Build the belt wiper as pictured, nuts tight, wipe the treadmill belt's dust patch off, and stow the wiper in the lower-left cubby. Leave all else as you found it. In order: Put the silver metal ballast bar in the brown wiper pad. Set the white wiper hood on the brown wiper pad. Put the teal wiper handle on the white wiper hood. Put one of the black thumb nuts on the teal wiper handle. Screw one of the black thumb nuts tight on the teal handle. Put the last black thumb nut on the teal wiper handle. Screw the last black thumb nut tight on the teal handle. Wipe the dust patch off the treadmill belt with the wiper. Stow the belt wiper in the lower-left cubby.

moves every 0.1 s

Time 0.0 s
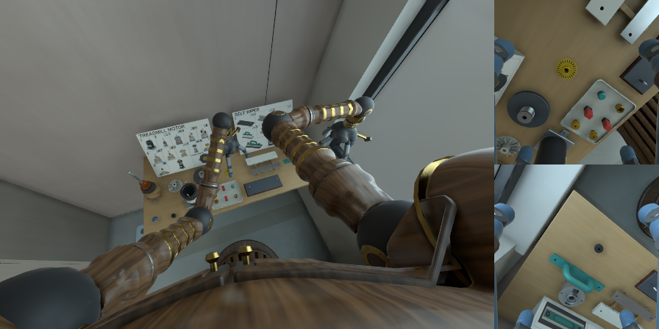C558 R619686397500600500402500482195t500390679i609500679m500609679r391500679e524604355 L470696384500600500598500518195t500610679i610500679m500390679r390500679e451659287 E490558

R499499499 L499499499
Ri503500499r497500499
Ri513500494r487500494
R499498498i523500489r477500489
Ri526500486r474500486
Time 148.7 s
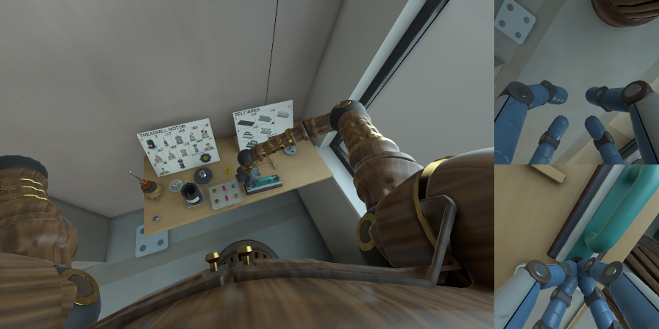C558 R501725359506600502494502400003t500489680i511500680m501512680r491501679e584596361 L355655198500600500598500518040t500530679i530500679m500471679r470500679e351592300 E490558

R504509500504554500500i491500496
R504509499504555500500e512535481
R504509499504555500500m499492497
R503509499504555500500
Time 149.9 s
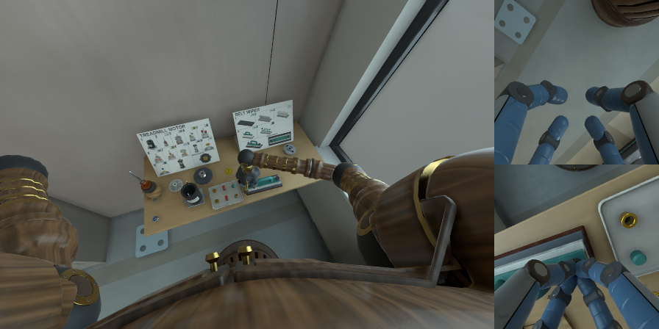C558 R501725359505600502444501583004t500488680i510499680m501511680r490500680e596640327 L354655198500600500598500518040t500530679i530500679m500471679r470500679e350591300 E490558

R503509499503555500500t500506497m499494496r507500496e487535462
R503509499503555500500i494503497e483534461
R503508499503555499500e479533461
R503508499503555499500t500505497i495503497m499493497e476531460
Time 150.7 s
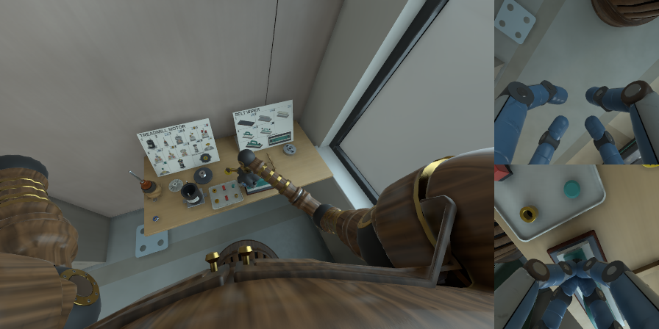C558 R501725359506600501584494554005t500488679i511500679m501513680r491501679e578666293 L355655198500600500598500518040t500530679i530500679m500471679r470500679e351591301 E490558

R503493499501508499500r505498497
R502493500500479499500
R502496499498457499500e525480535
R502499500497448499500t500504498e529474543
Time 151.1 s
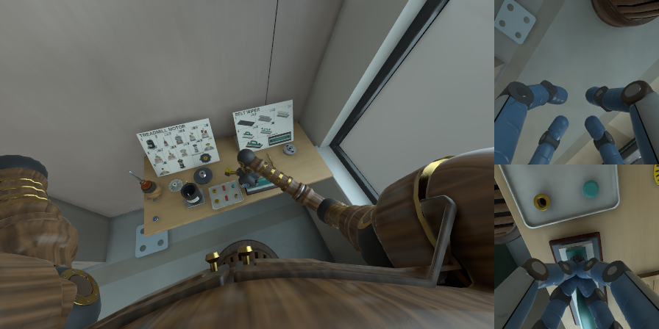C558 R502723359507600502556494582005t500488679i511501679m500513679r490500680e583663298 L355655198500600500598500518040t500530679i530500679m500471679r470500679e351591300 E490558

R502499500496446499500m499494497
R501499499495445499500t500499499i501502500m499500499r501499499
R501499499495445499500t500502499i499502500m499497499e518468541
R501499500496446500500t500502499
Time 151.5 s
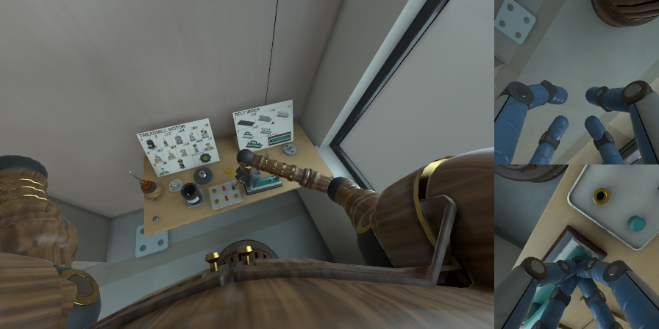C558 R501723358508600502476499597007t500487679i512501680m500514680r489500680e592650316 L354655197500600500598500518040t500530679i530500679m500471679r470500679e350591300 E490558

R501499500496446500500t500502499e513465539
R501499500495446500500t500502499
R502499500495446499500m500495499r503499499
R501499500496446499500r499499499e501464534
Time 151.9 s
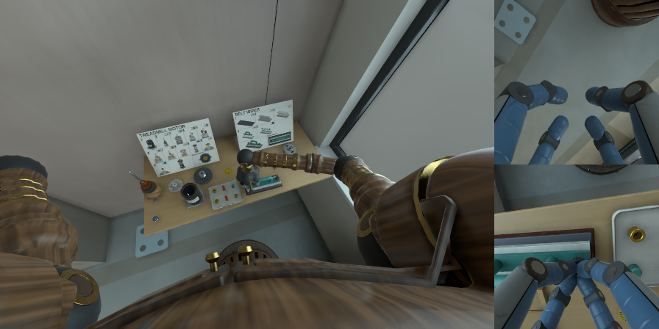C558 R501723358507600502412505548006t500487679i512501680m500513681r489500680e596635332 L354655197500600500598500518040t500530679i530500679m500471679r470500679e350591299 E490558

R501499500496446500500
R501498499496447500500
R501499499496447499500r499500500
R501499499496446499500t500499499i498502498m500496497r501500499e490464528
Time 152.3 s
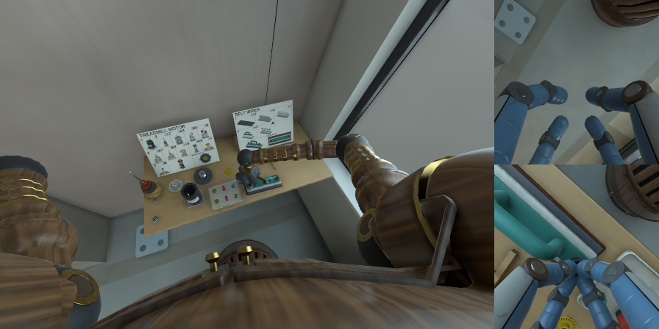C558 R501723358507600503406508468005t500487679i512501680m499512681r487500679e595620345 L354655197500600500598500518040t500530679i530500679m500471679r470500679e350591299 E490558

R501499500495446499500t500500497i496502496m500494495r504500497
R501499500496446499500t500501498
R501499499496447500500t500501499
R501499499496448500500i497502498e484469519
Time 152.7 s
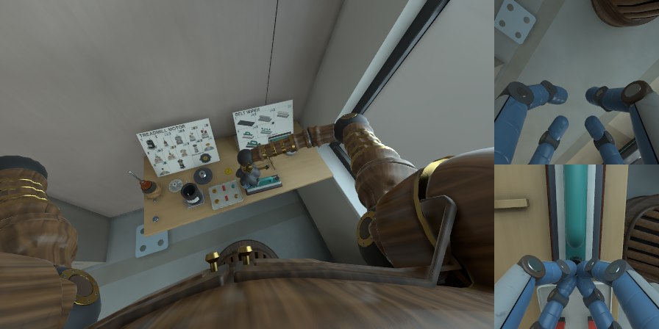C558 R501723358507600502460505409006t500487678i511501678m499512679r488499678e590606355 L354655197500600500598500518040t500530679i530500679m500471679r470500679e350592299 E490558

R502499500496448499500
R502499500496449499500
R501499499496449499500
R501499499497449499500
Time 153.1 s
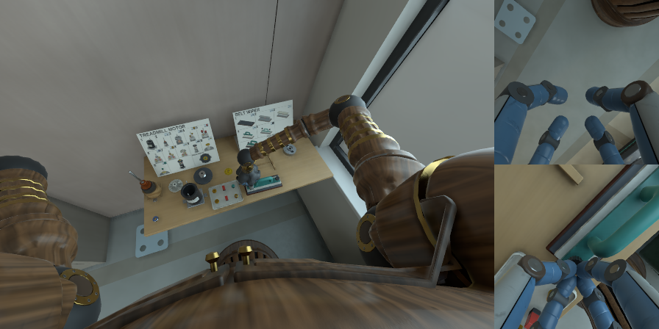C558 R501723358507600502537499407006t500487678i511501678m499512679r488499678e582593362 L354655197500600500598500518040t500530679i530500679m500471679r470500679e350592299 E490558

R501499499497449500500e478473512
R501499499496449499500
R501499500496449499500
R501499499496449499500
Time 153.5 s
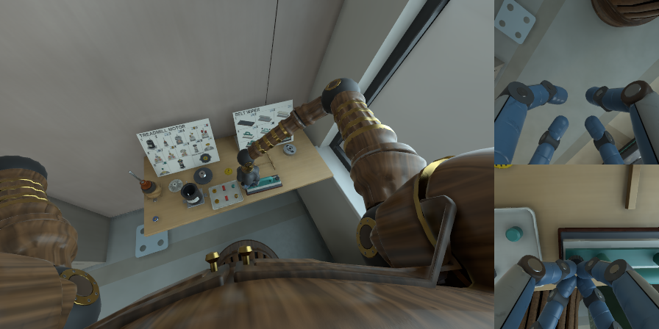C558 R502723358507600502592494461006t500487678i511501678m499512679r488499678e572581366 L355655197500600500598500518040t500530679i530500679m500471679r470500679e350592299 E490558

R502499499496449499500
R502499499497461500500i497501499
R501499500499481500500
hold
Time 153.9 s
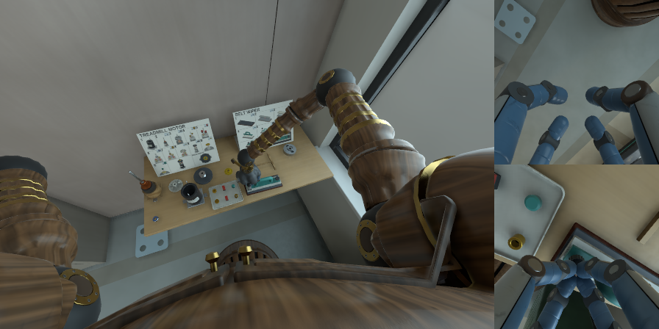C558 R502723358507600502600493507006t500487678i511501678m499512679r488499678e566575368 L355655197500600500598500518040t500530679i530500679m500471679r470500679e350591299 E490558

hold
hold
hold
R501508499
R501515499500504500500
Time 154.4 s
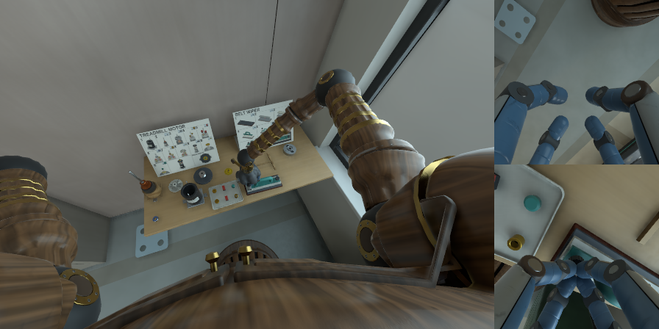C558 R502724358507600502600493506006t500487678i511501678m499512679r488499678e566576368 L355655197500600500598500518040t500530679i530500679m500471679r470500679e350591299 E490558

R501511499501522501500m500495497e505517497
R502507499503541501500t500502499
R502507499504550501500i497501499m500494498
R502507499504552501500t500503499r504501499
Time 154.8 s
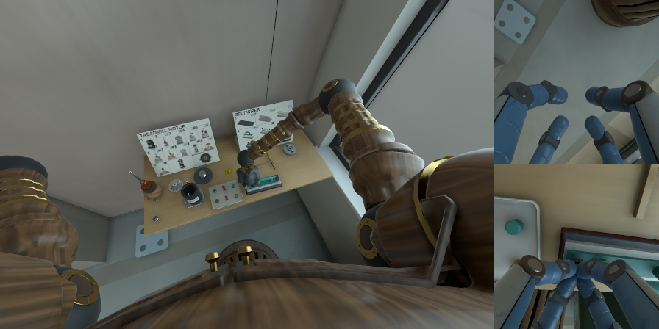C558 R501725359507600502590495456005t500486678i510501678m499511678r489499677e572583367 L355655198500600500598500518040t500530679i530500679m500471679r470500679e351592300 E490558

R502507499503552502500i496500498m501494498
R502507499504551502500t500504499m501494498e519530488
R502507499504552501500i495501498e516529488
R502507500504553501500i495501498m501494498
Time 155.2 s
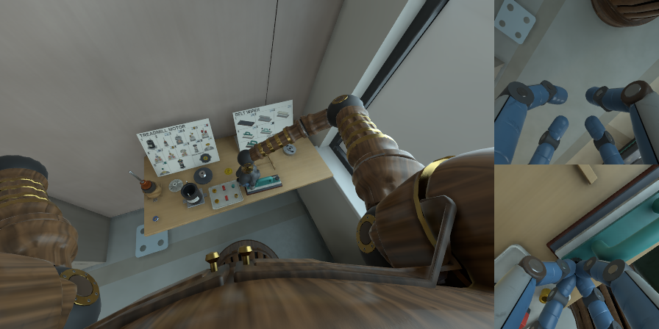C558 R501725359506600501532499405005t500486679i511500678m499510678r489498678e581594362 L354655198500600500598500518040t500530679i530500679m500471679r470500679e350592300 E490558

R502507500504554501500t500505498
R502507500505555500500i494501498
R503507500505555500500m501494498
R503508500504554500500e512534479
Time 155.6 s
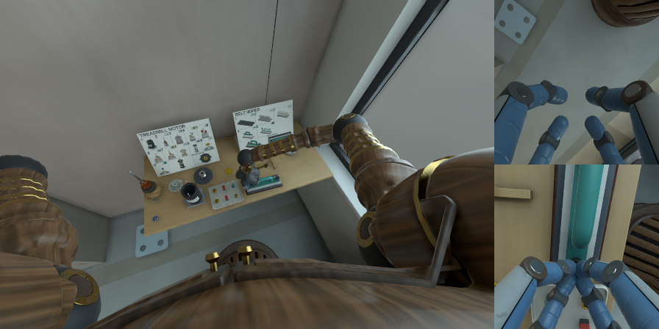C558 R501725359506600501452504412004t500487679i510499679m499510678r488498678e590608354 L354655198500600500598500518040t500530679i530500679m500471679r470500679e350591300 E490558

R503508500504554500500i494501497e509534478
R503508500505554500500r505502498e508536475
R503508499504554500500e507537473
R504508499504554500500r505502498e504537472
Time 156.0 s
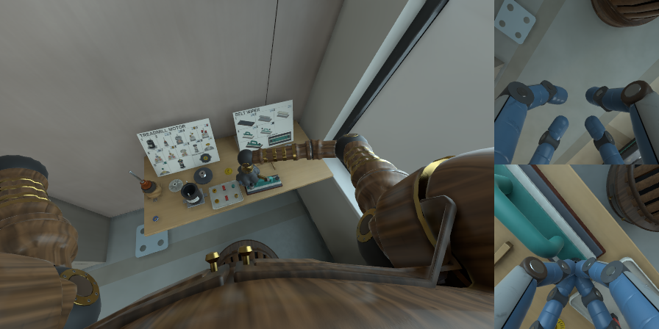C558 R501725359506600501403506475003t500486679i510499679m499509679r488498679e595622344 L354655198500600500598500518040t500530679i530500679m500471679r470500679e351592300 E490558

R503508499504554500500e502537470
R503508499504555500500e499537468
R503508500504555500500i495501498
R503508500504554500500m500495498r504501498
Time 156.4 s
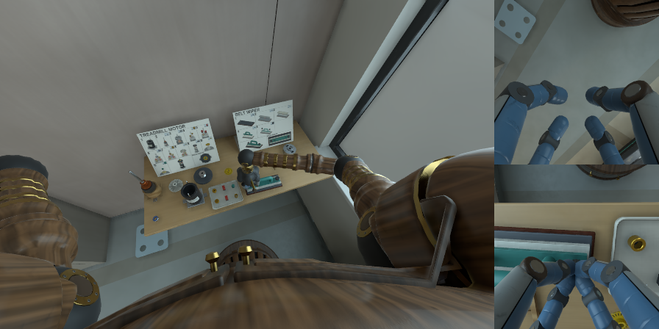C558 R501725359505600501416504554004t500486679i510498679m499509679r488498679e596637330 L354655198500600500598500518040t500530679i530500679m500471679r470500679e351592300 E490558

R503508500504554499500t500504498i496501498
R503508500504555499500e486534464
R503508500504555499500e484532463
R503507499504554499500i496500498m499496498e480531461
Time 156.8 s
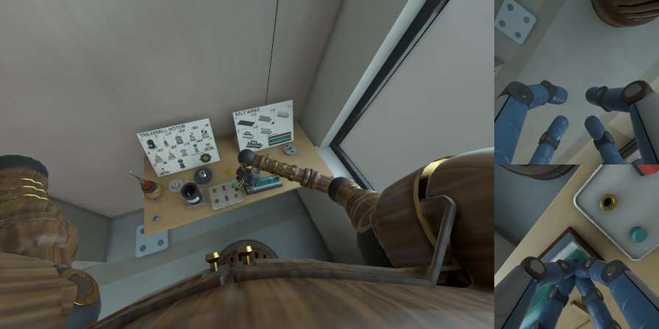C558 R501725359505600501483500598003t500486679i510498679m499509679r488498679e592652314 L355655198500600500598500518040t500530679i530500679m500471679r470500679e351592301 E490558

R504507499504554499500e477530460
R503507499504554499500i497500498e474528461
R503507499504554499500t500503498r503501498e470525461
R503507499504554500500e468522461
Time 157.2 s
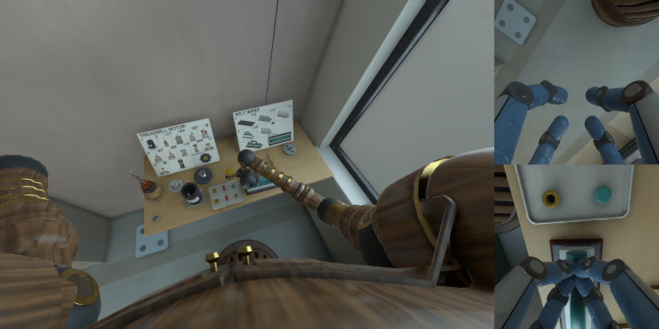C558 R501725359506600502560495580004t500486679i510498678m499509679r489498679e581664297 L355655198500600500598500518040t500530679i530500679m500471679r470500679e351591301 E490558

R503501498503539500500m498497498r503501498
R503494498
R502492500500487498500
R502494500498462498500e523483533
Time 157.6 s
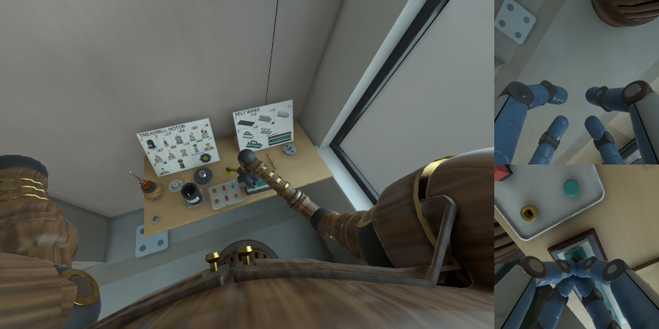C558 R502723359506600502578494563005t500486679i511498678m499510679r488498679e577667291 L355655198500600500598500518040t500530679i530500679m500471679r470500679e351591300 E490558

R501498499497449499500e530477541
R502499500496447499500m499496497r503500498
R501499499496446499500
R501499499495446500500e521469541
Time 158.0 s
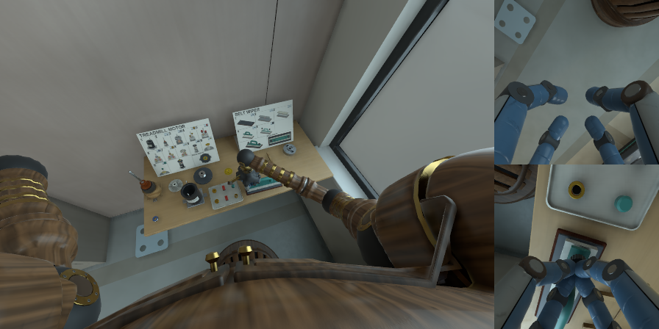C558 R501723359507600503509496600005t500486679i510499678m499510678r488498678e589656308 L354655197500600500598500518040t500530679i530500679m500471679r470500679e350591300 E490558

R501499499495447500500t500503498
R501499499496447500500
R501500499496446499500e510466539
R501499499495446499500i497500498
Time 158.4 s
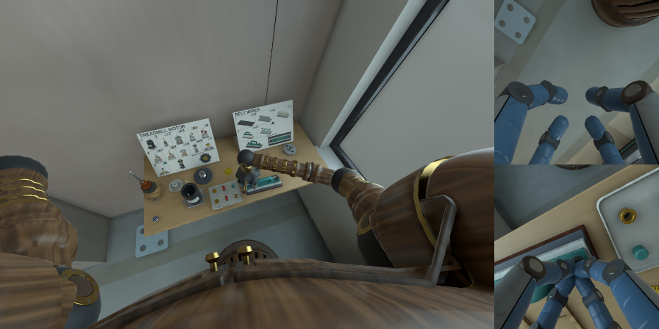C558 R502723358507600503433503574005t500486679i510499678m499510678r488498678e595642325 L354655197500600500598500518040t500530679i530500679m500471679r470500679e350592300 E490558

R501499500495447500500
R501499500496447500500
R501499499496447499500e497464532
R501499499496447499500
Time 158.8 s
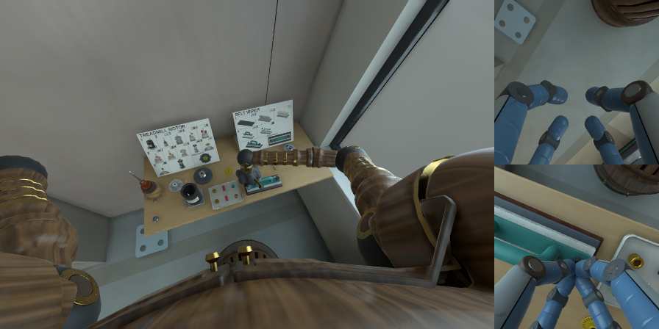C558 R501723358507600503400507502005t500486679i510499678m499510678r488498678e596627339 L354655197500600500598500518040t500530679i530500679m500471679r470500679e350591299 E490558

R501499500495447500500
R501499499495447500500
R501499499496447499500e488466525
R501499499496447499500
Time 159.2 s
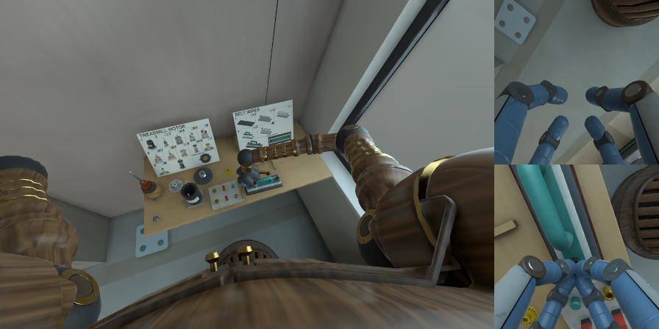C558 R501723358507600502431506428005t500486679i510499678m499510678r488498678e592612351 L354655197500600500598500518040t500530679i530500679m500471679r470500679e350592299 E490558

R501499500496447499500
R501499500496447500500
R501499499496447500500e482469518
R502499499497448499500
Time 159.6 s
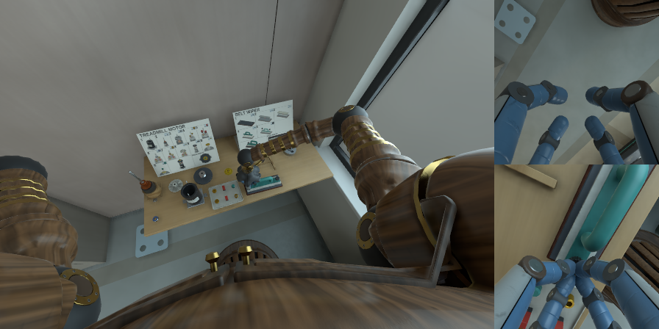C558 R501723358507600502506501400005t500486679i510499678m499510678r488498678e585598359 L354655197500600500598500518040t500530679i530500679m500471679r470500679e350591299 E490558

R501499500497449499500
R501499499496450499500m500496498
R501499499496450499500
R501499499496450499500
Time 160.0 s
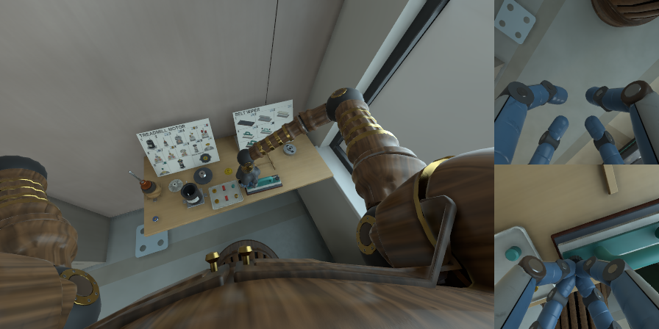C558 R502723358507600502574496433005t500486679i510499678m499511678r488498678e577587364 L354655197500600500598500518040t500530679i530500679m500471679r470500679e350591299 E490558

R501499499496449500500e476475509
R501500499496449500500
R501499500497457499500
R502499499498478499500
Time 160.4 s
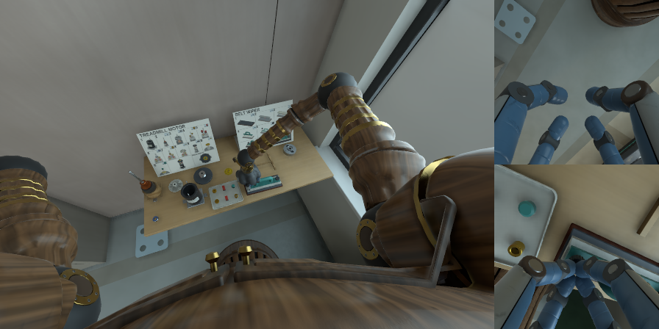C558 R501723358507600502600493501005t500486679i511499678m499511678r488498678e567577368 L355655197500600500598500518040t500530679i530500679m500471679r470500679e350592299 E490558

R502499499500494500500
hold
hold
hold
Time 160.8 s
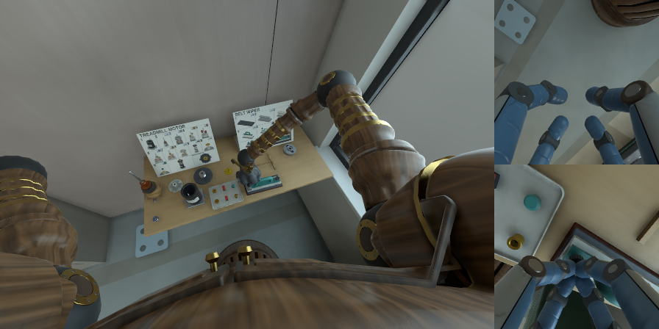C558 R502723358507600502600493506005t500486679i511499678m499511678r488498678e567576368 L355655197500600500598500518040t500530679i530500679m500471679r470500679e350591299 E490558

R501508499
R501515499500504500500
R501511499501523501500
R501507500503543501500t500503499i497500499
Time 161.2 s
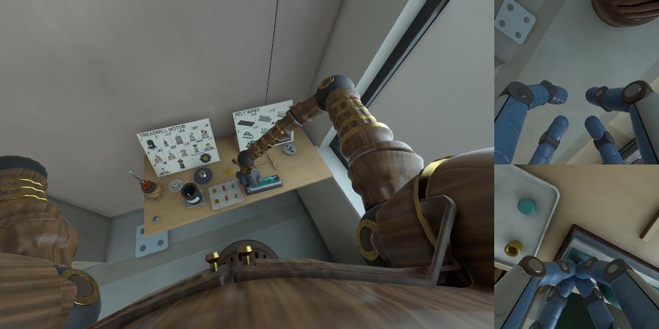C558 R502726359507600502599493491005t500486678i510499677m498510678r488498678e569581367 L355655197500600500598500518040t500530679i530500679m500471679r470500679e351592300 E490558

R501506500503552501500i496500499m500495498r504501498
R502506500504553502500t500504499m501495498
R502507500504553501500m501494498r505501498e520528489
R502507500504554501500i496501498e518528488
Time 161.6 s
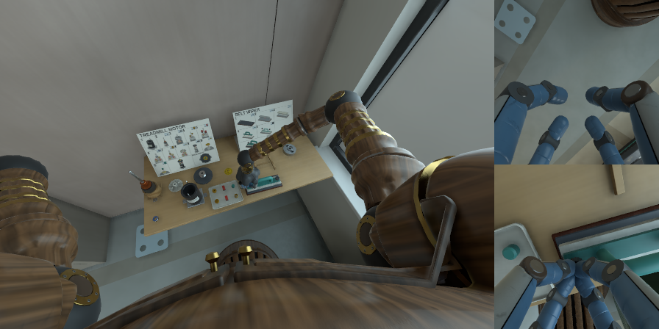C558 R501726359507600501564497423004t500486679i510499678m499510678r487498678e578591363 L354655198500600500598500518040t500530679i530500679m500471679r470500679e350592300 E490558

R502507500504554501500
R503507500504554501500i495501498r505502498
R503507500504553501500t500505498m501494499
R503507500505553500500
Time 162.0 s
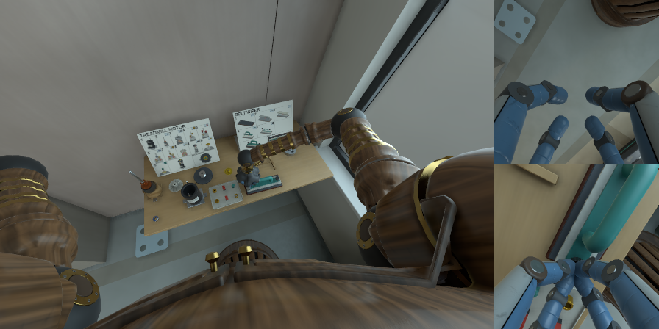C558 R501726359506600501488501401003t500486680i510498678m498509678r487498679e588604357 L355655198500600500598500518040t500530679i530500679m500471679r470500679e351592300 E490558

R503507500505554500500i495502498
R504507501504554500500r506503497e511534478
R504507500504554500500e509533477
R504507500504554500500e507535475
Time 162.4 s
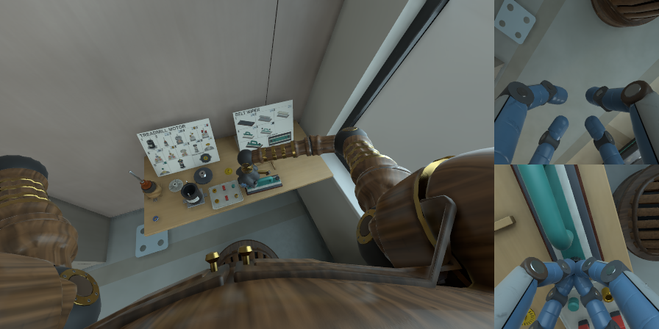C558 R501725359506600501420505441003t500486680i510498679m498508678r487497679e594618347 L355655198500600500598500518040t500530679i530500679m500471679r470500679e351592300 E490558

R504508499504553500500e505536473
R504508499504553500500
R504508499504554500500
R503508499504554500500
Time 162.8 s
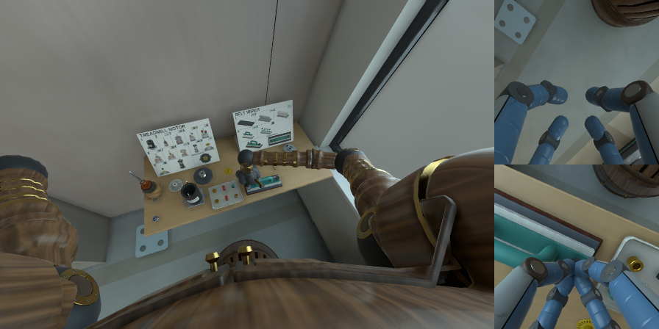C558 R501725359506600502402505518002t500486680i510498679m499508679r487498679e596633335 L354655198500600500598500518040t500530679i530500679m500471679r470500679e350592300 E490558

R503508499504554500500e494535467
R503508499504554500500
R503508499504553500500
R503508500503553500500
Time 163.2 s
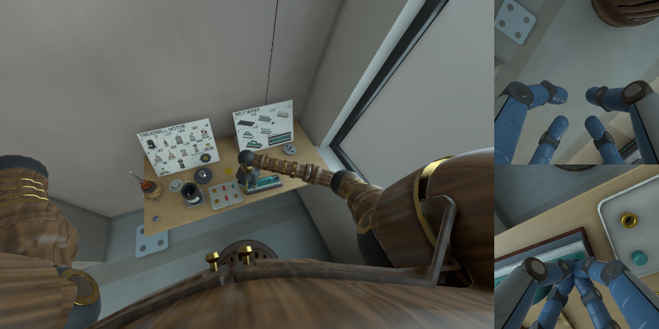C558 R501725359505600502445501583002t500486680i510498679m499508679r487498679e594647319 L354655198500600500598500518040t500530679i530500679m500471679r470500679e351592301 E490558

R503508500503554500500e481531463
R503507499504554499500t500505497m500496497r505502497e478529463
R503507499504554499500i496502497e475528462
R503507499503554500500t500504497e472526461
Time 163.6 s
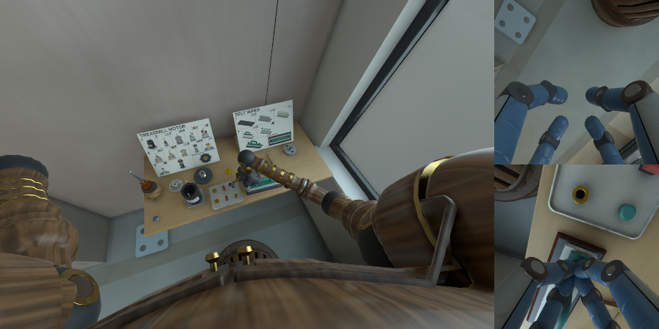C558 R501726359505600502523497597003t500486680i509498678m499509678r487498679e586660303 L354655198500600500598500518040t500530679i530500679m500471679r470500679e351592301 E490558

R504507500503554500500i496501498m500496498e469523462
R503505499504550499500e468519465
R503499499503531499500r504501498e479511480
R503492499501508499500t500504498i496501498m499496498
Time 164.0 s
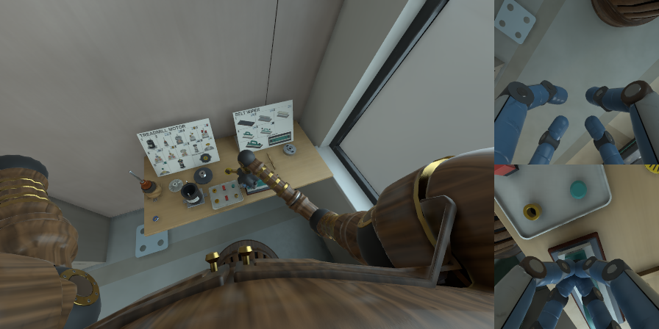C558 R501725359506600502578495562004t500486679i510498678m499509679r488498679e575668289 L355655198500600500598500518040t500530679i530500679m500471679r470500679e351591301 E490558

R503492500499480499500i496500498
R502496499498457499500e526482534
R502499499497448499500e531476541
R502499500496447499500m499496497
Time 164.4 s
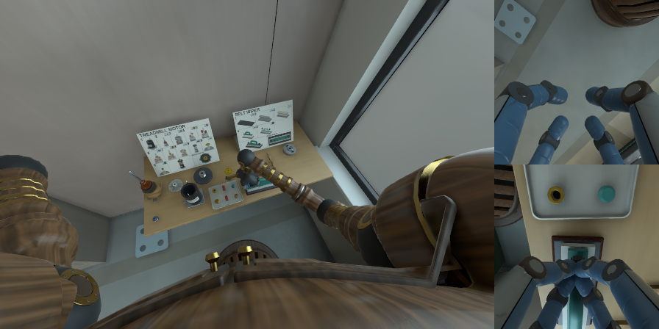C558 R501723359507600502537495593004t500486679i510498679m499510679r488498679e584662300 L355655198500600500598500518040t500530679i530500679m500471679r470500679e350591300 E490558

R501499500496447499500
R501499499496447499500e521470541
R501499499495447500500t500503498r504500498
R501499500495447500500
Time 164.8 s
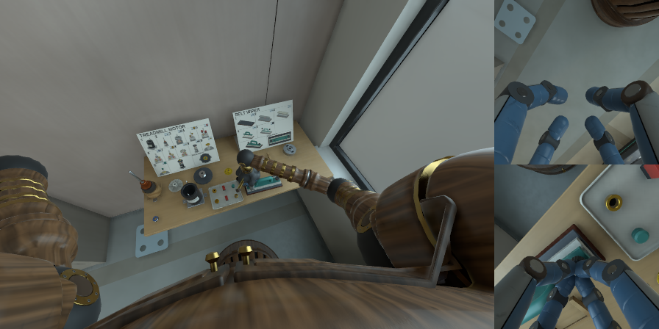C558 R501723358507600502458501591004t500486679i510499678m499510678r488498679e593649317 L354655197500600500598500518040t500530679i530500679m500471679r470500679e350591300 E490558

R502499500496447499500m500496498e510466538
R502499499496448499500
R501499499495448500500
R501499499495447500500
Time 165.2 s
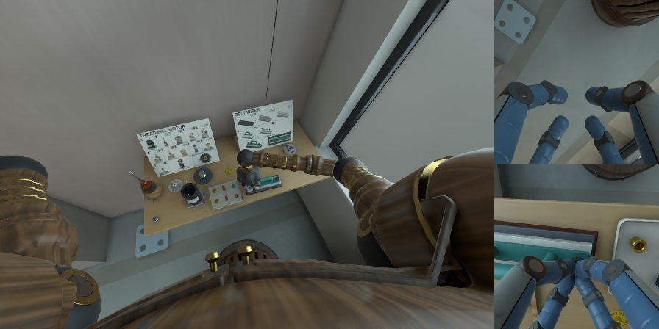C558 R501723358507600502405506532005t500486679i510499678m499510679r488498679e596635332 L354655197500600500598500518040t500530679i530500679m500471679r470500679e350592300 E490558

R501499500496447500500e498464533
R501499500496448500500
R501499500496448499500
R501499499496447499500
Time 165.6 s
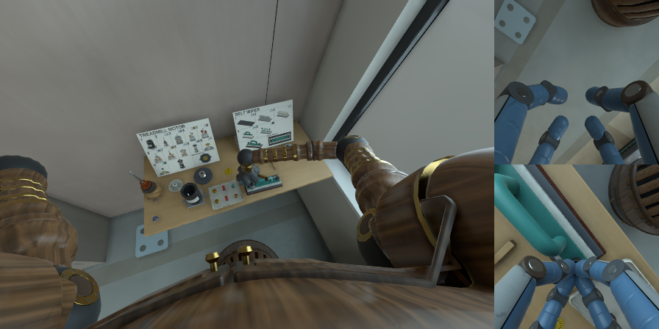C558 R501723358507600502408507462005t500486679i510499678m499510679r488498679e595619345 L354655197500600500598500518040t500530679i530500679m500471679r470500679e350591299 E490558

R501499499496447499500
R501499499496448500500e487466523
R501499499496448500500
R501499500496447499500
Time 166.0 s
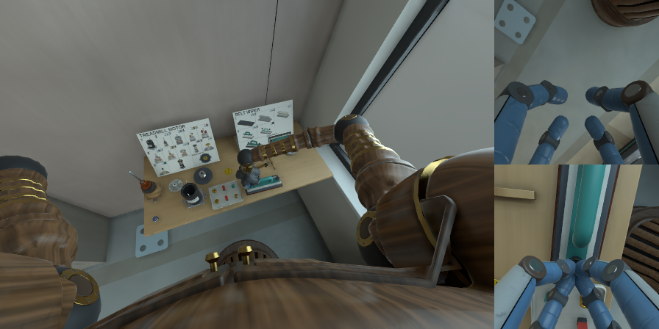C558 R501723358507600502474504404005t500486679i510499678m499510679r488498679e589605355 L354655197500600500598500518040t500530679i530500679m500471679r470500679e350591299 E490558

R502499499496447499500
R502499500496448499500
R501499499496448499500
R501499499496448499500m499496498e479473513
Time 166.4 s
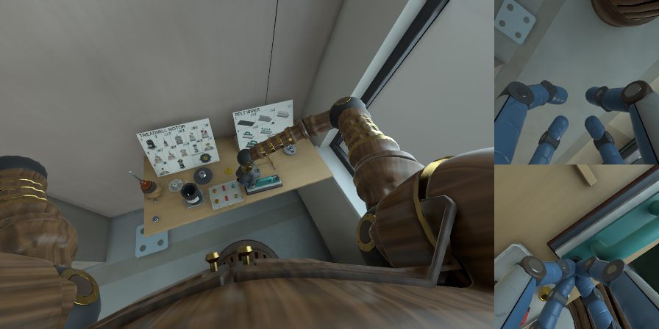C558 R502723358507600502552498415005t500486679i510499678m499510679r488498679e582593362 L354655197500600500598500518040t500530679i530500679m500471679r470500679e350591299 E490558

R501499500496447500500
R501499500496447500500i497500498
R501499499497449499500e477476509
R501499499497452499500
